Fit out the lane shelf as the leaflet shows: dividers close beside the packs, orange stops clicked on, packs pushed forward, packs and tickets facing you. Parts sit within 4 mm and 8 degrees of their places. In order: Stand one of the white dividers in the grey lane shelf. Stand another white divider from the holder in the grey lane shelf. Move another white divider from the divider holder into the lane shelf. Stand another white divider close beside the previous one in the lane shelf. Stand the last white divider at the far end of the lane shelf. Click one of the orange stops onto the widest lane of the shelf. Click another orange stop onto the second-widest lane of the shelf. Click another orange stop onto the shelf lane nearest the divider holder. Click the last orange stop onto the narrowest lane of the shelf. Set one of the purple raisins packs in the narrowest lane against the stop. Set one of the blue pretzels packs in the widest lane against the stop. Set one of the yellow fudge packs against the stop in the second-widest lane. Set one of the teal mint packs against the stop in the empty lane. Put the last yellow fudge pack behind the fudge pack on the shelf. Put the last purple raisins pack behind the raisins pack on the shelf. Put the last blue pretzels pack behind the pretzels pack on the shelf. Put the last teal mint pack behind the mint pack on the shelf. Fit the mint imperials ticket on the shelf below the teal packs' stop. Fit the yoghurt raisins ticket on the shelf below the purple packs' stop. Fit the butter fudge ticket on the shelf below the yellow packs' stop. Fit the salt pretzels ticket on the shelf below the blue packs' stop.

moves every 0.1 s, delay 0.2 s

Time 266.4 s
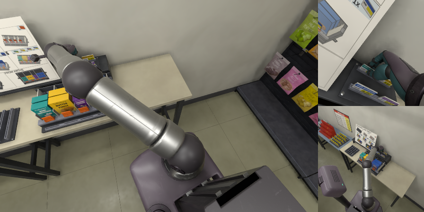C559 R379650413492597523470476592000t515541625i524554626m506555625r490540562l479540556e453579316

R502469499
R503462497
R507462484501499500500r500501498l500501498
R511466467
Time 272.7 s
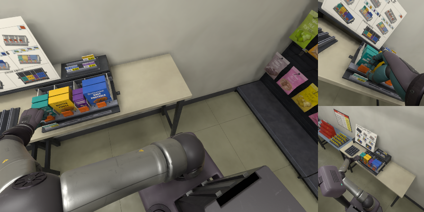C559 R368655325488594532477466591012t515533624i524561625m506561626r490540566l479540559e452575247

R524472552497499498500
R526483557497498499500
R528491560497499499500
R528494560497499499500
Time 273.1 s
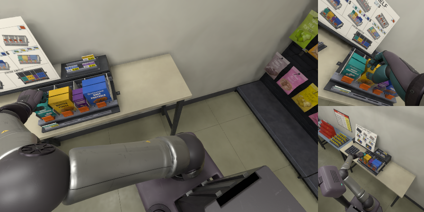C559 R374641338489595529476469592012t515533624i524561625m506561626r490540566l478539559e458563256

R528495561496499498500
R528495561496498498500
R529495561496498498500
R529495560497498499500
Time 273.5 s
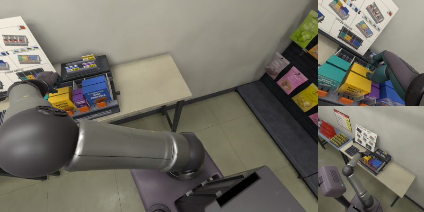C559 R384639359491596525474474593012t515533624i524561625m506561626r490540566l478539559e459557269

R528494560497499499500
R528494560497499499500
R528494561497499498500
R528495559496498498500
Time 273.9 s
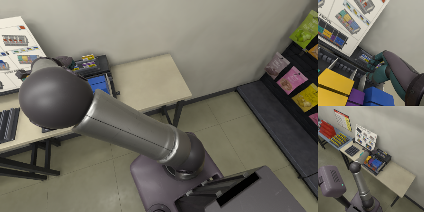C559 R393638380493598520472478593012t515533624i524561625m506561626r490540566l478539559e462554285

R526500555
R523505547497499499500
R516512532
R509515517
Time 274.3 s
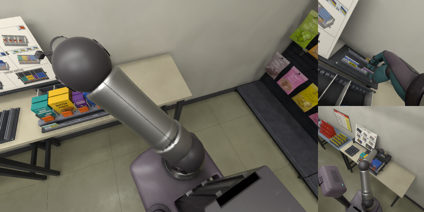C559 R402637400495599516469483594012t515533624i524561625m506561626r490540566l478539559e467553303

R504513506
hold
hold
hold
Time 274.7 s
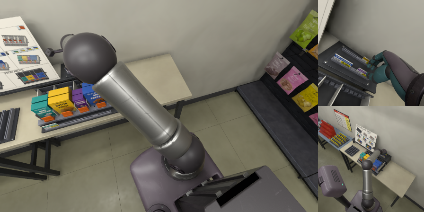C559 R405642406495599515469484594012t515533624i524561625m506561626r490540566l478539559e468556310

hold
R501507499
R501514499
R501520499500499500500
R501518499t500504500i500495500m500494500
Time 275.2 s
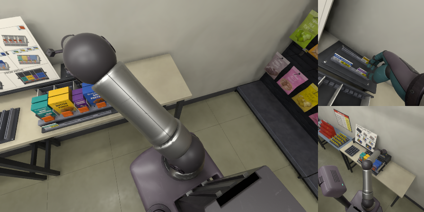C559 R405643407495599515469484594012t515533624i524561625m506561626r490540566l478539559e467557310

R502513499
R502507499t500504500i500495500m500494500
Rt500504500i499495500m500494499
Rt500504500i500495500
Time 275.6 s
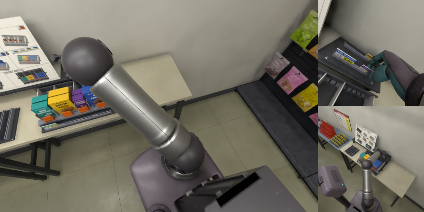C559 R405649406495599515468484594006t515536624i524558625m506556626r490540566l478539559e465559311

Rt500501500m500499499
Rt501504498i499499499m500498498
Rt501508497i498497498m500496498r500500497l501501498
Rt501511496i498496498m499494497
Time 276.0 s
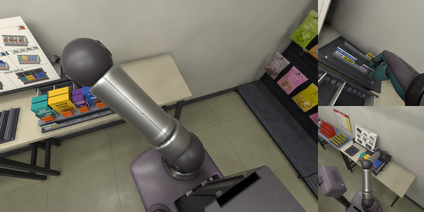C559 R405650406495599515468484594000t515538625i524553626m506553626r490540566l478539559e465560311

Rr500500497l501500497
Rm499494497r500500497l500500498
Ri499495498r500500497l500500498
R501497500r500500497l500500498
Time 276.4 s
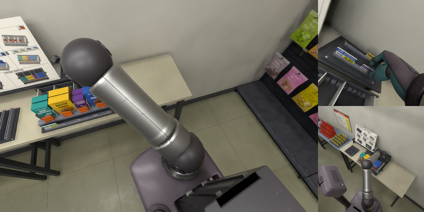C559 R405650406495599515468484594000t515539624i523553625m506553625r490540563l479539557e465560311

R501490500r500500497l501501498
R501481500
R502471499r500501497l500501498
R502464497
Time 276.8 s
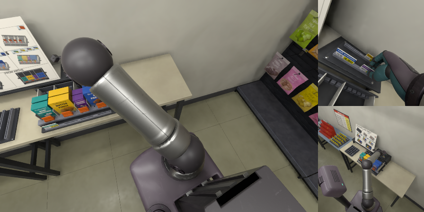C559 R405648406495599515468484594000t515539624i523553625m506553625r490540559l479540554e465559311

R503462483501500501500
R503464467502500501500r499501499l500501498
R504476448504500501500
R505488437505500501500
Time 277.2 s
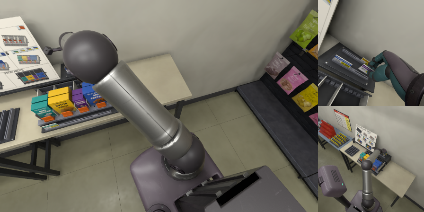C559 R405637404495599516469483593000t515539624i523553625m506553625r490541557l479541552e469554309

R505497431505500502500r500502499e503485437
R506500429505500502500e504489436
R506500429504501502500e505493435
R506501429505501501500e506498433
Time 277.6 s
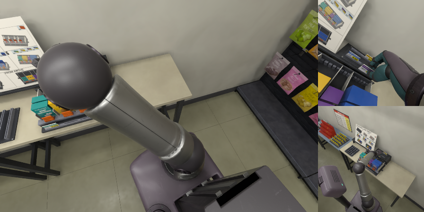C559 R406632383493597521469477592000t515539624i523553625m506553625r490542556l478542551e471547290

R505501429505500501500e509502433
R505503430505500501500
R505511432505500501500
R505522438504501501500
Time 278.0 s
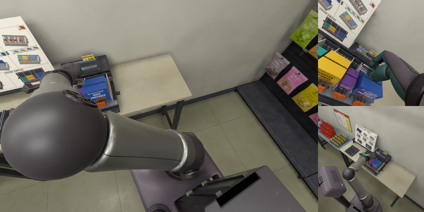C559 R407633359491596527469471591000t515539624i523553625m506553625r490543556l478542551e474545267

R504539451503500501500
R503552467502500501500
R503560483
R502559493
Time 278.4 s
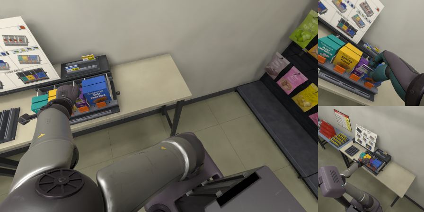C559 R408641339489594532470467589000t515539624i523553625m506553625r490543556l478542551e475551246

R501548499500500500500
R501535500
R501519500
hold
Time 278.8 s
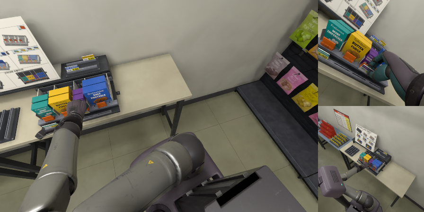C559 R409661336489594533470466589000t515539624i523553625m506553625r490543556l478542551e464570234

hold
hold
R500506502500499500500
R500512503500497499500
R500516504t500510497i500496499m500495498
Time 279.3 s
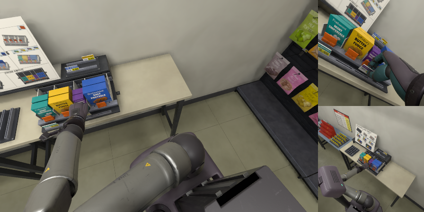C559 R409664336489594532470466589000t515539624i523553625m506553625r490543556l478542551e461575232

R500515503500497499500
R500513502
R500511502
R500509503
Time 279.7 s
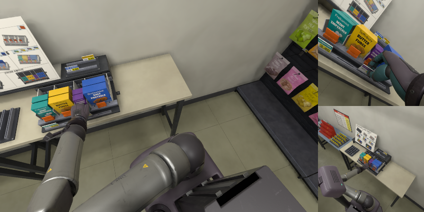C559 R408669337489594532467466588000t515539624i524553625m506553625r490543556l478542551e459580232

R500507504
R500505503
hold
R501501501
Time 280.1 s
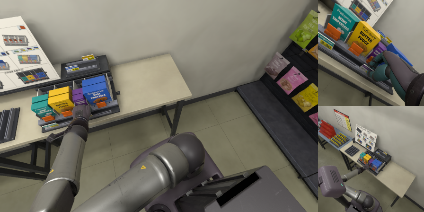C559 R408672338489594532466466588000t515539624i524553626m506553625r490543556l478542551e456584232

hold
hold
R502499499t500505499i499498499m500497499
R502498498t500501500i500499500m500499500
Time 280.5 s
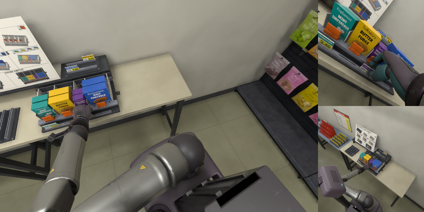C559 R408673338489594532467466588000t515540624i524554626m506553626r490543556l478542551e456585232

R502497497t500498500i500502500m500502500
R502496497t500495500i500504500m500504500
Rt500493500i500506499m500507499r500499502l500499501
Rt500495500i500506499r500500504l501497503
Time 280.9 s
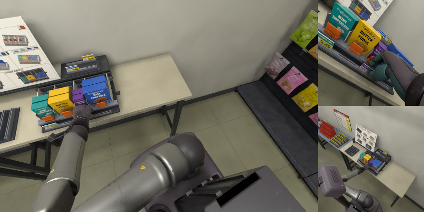C559 R408673338489594532467466588001t515539624i525555626m506555627r490543556l478542551e456584231

Ri499504499m500504499r500499505l501498505
Ri499501500m500501500r500497505l500499504
Ri499499500m500499500r500497504l500500502
Rr500498503l500500503
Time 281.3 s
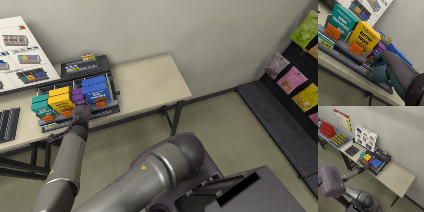C559 R408672337489594532466466588014t515533624i524562625m506561625r490543559l479539554e457583231

Ri500499500r500500502
R501500500r500500502l500500503
Rr500500502
hold
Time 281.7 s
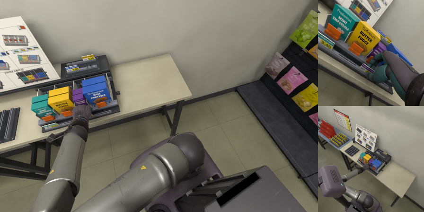C559 R408672337489594532467466588013t515533624i523561625m506561625r490540564l478539557e457583231

Rl501500501
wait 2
R501489500
R501478500
R501461500
R501449502e525448517
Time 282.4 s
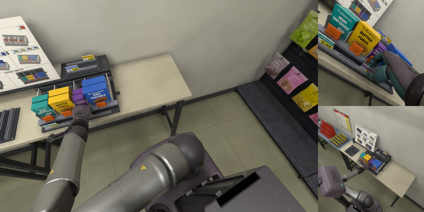C559 R408672337489594532466466588013t515533624i523561625m506560625r490540566l479539560e457583231

R500440508e529440527
R500439518e529440537
R498448534499501500500
R497460549
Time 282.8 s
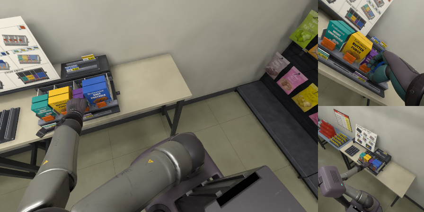C559 R408656338489594532466466588013t515533624i523561625m506560625r490540566l479539560e465567237

R495475560498501500500
R495485566498501500500
R495492568498501500500
R495494569498501500500
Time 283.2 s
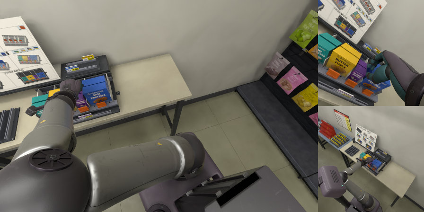C559 R406641352490595531467467589013t515533624i523561625m506560625r490540566l479539560e469552254

R495495568498500500500
R495494568498500500500
R495495568498501500500
R495495568498501500500
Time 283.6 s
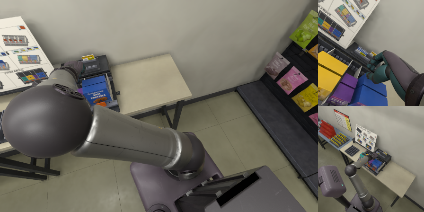C559 R404639376491595528468470590013t515533624i523561625m506560625r490540566l479539560e465551277

R494495568497501500500
R495495567
R496499563498501500500
R497505555
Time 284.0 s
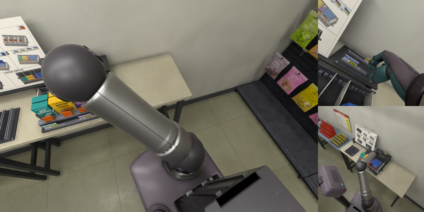C559 R402638399492596526469473591013t515533624i523561625m506560625r490540566l479539560e466553300

R498512537499500500500
R499517520
R500513507
R500507501500500501500
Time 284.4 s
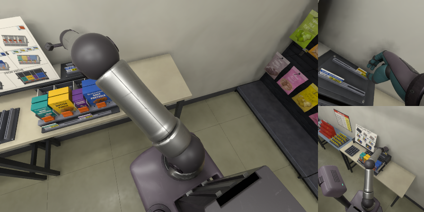C559 R400639419493597523469476592013t515533624i523561625m506560625r490540566l479539560e467562318

hold
hold
hold
hold
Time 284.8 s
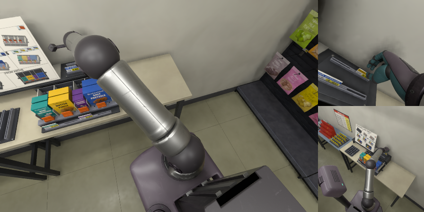C559 R400642421492597523469476592013t515533624i523561625m506560625r490540566l479539560e466564320

hold
R502499499
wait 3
R501506499
R502514499
R502519499
R502519499t500504500i500496500m500495500
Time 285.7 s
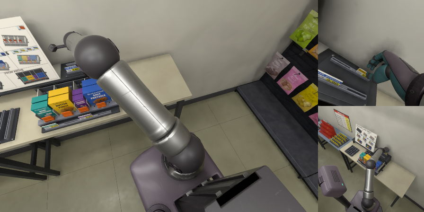C559 R400643420492597523469476592013t515533624i523561625m506560625r490540566l479539560e466564320

R502513500
Rt500504500i500495500m500495500
Rt500504500i500495500m500494500
Rt500504500i500495500m500495500
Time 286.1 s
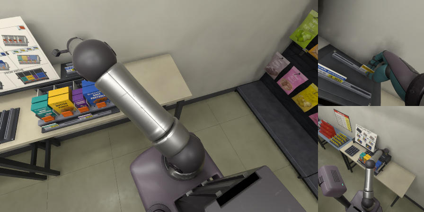C559 R400649420492597523469476592007t515536624i524558625m506557626r490540566l479539560e464567320

Rt500504500i500495500
Rt500503499i500499499m500498498
Rt501507497i499498498m499496497r500501498l500500498
Rt501511495i499496497m499494496r500500497
